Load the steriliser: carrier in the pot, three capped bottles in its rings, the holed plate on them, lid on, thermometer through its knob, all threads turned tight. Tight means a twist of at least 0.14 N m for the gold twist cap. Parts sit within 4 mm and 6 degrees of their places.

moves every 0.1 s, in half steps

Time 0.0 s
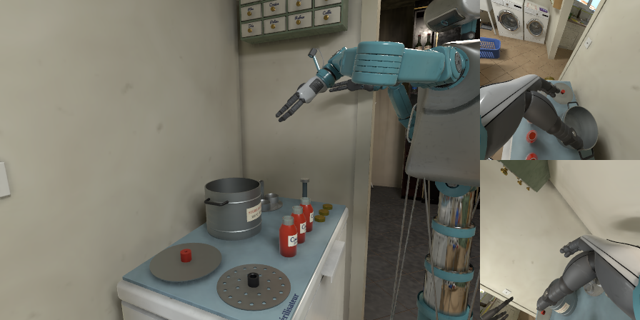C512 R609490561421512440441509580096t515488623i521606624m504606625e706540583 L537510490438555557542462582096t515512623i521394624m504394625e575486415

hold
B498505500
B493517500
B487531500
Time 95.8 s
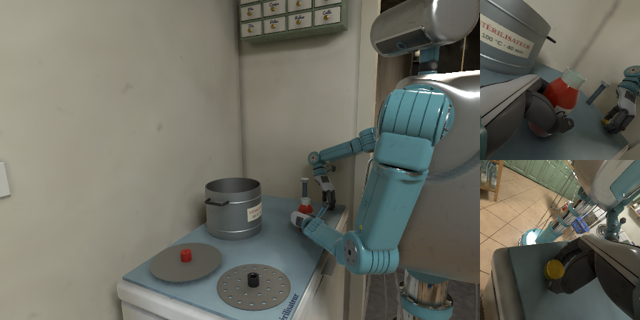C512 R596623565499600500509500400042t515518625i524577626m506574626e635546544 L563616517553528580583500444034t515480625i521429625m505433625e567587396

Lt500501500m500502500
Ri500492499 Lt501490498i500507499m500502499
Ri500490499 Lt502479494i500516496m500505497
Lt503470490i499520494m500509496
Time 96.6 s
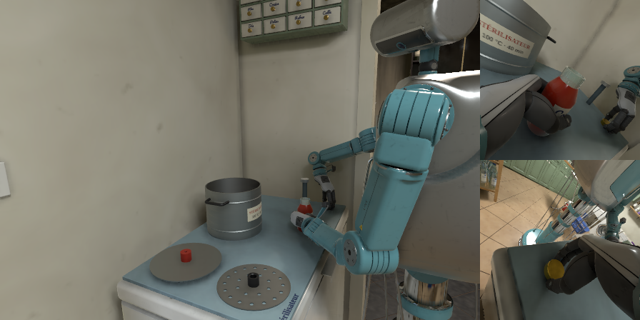C512 R596623565499600500509500400039t515520624i524574626m506573625e635547544 L563616517553528580583500444023t515473622i521434623m504436624e567587396

Rt502527493i498482496m500487496
R501492504502498499500
R501468504502494499500i498482496m500487496
R501432502500490500500t502523494i498484496m500489496
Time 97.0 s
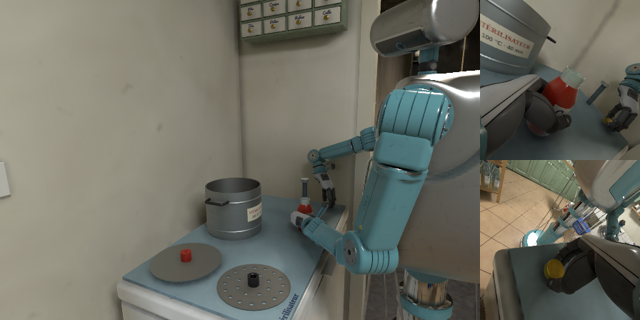C512 R596619565500600501512501401036t515521624i525572626m506572625e636545545 L563616517553528580583500444023t515473622i521434623m504436624e567587396

R500396500500488500500t502518496i498488497m500492497
R499374498500484500500t502520495i498487497
R498368494500482500500t502523494i497486497m499491497
R485380479500478500500t503526494i497485497m499490497e511450516
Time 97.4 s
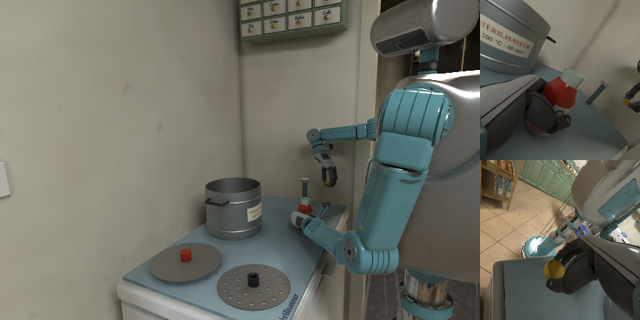C512 R596593564499600502523502403036t515520624i525572626m506571625e644536549 L563616517553528580583500444023t515473622i521434623m504436624e567587396

R464402448498470501500t503527493i497484496m500489497e489454512
R444434419498464499500i498484496e467462508
R430470400499464498500e450480500
R424494393499466498500e431492493
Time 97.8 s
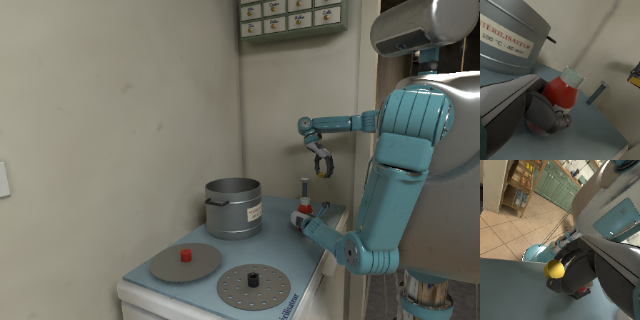C512 R584581547500600502547502412036t515521624i525572626m506572625e638528551 L563616517553528580583500444023t515473622i521434623m504436624e567587396

R423502389498466501500e419502487
R423502389498466501500e413496480
R423502389498466501500e404492472
R427506396500468500500e404500464
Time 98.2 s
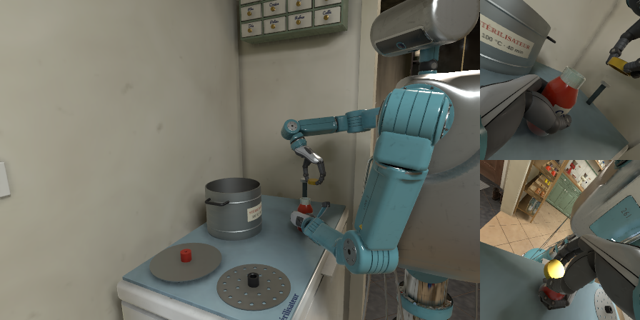C512 R568582524500600501567501426036t515520624i525572626m507572625e620527547 L563616517553528580583500444023t515473622i521434623m504436624e567587396

R438512410500472500500e415508461
R453518433498478501500e435512463
R472528460498488501500e461514474
R489532483500494500500t503524494i498485497m499490497
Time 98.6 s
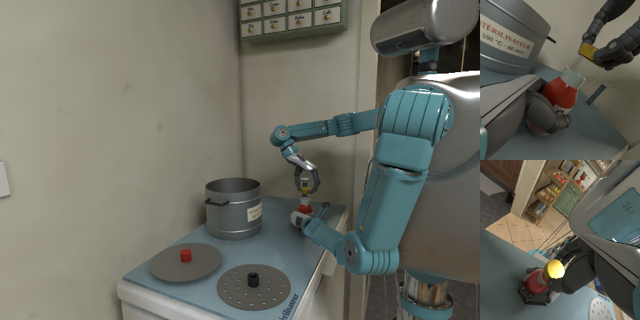C512 R559586511500600501576500436036t515520624i525572626m506572625e606529539 L563616517553528580583500444023t515473622i521434624m504436624e567587396

R496526495501498502500t503518496i498488497m499492497
R499516498
R500510500
Rt502519496m500493498
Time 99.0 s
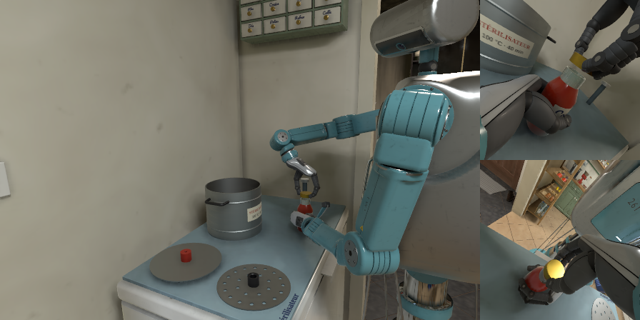C512 R559590511499600501577501436037t516520624i524572626m506571625e605531538 L563616517553528580583500444023t515473622i521434623m504436624e568587396

hold
hold
R500508500 Lt502478494m500509496
R499516498
